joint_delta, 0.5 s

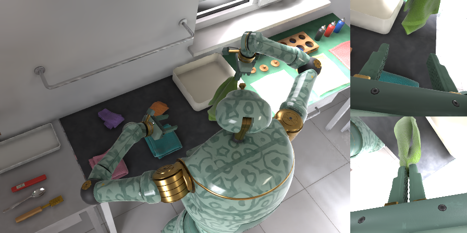R joints 98 62 -65 122 158 -139 53, 383 -272 351, 4 4 -100, 89 -45 1, 5. L joints 47 50 -64 117 114 -40 -39, 402 40 178, 8 -92 -39, -100 -10 2, 61. Torso joints 348. Base. Camera -288 493 1451, 46 -32 -83, -49 -87 6

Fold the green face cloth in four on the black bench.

R674458418453532540296502 L433443564445651459325500 T499 B500500500
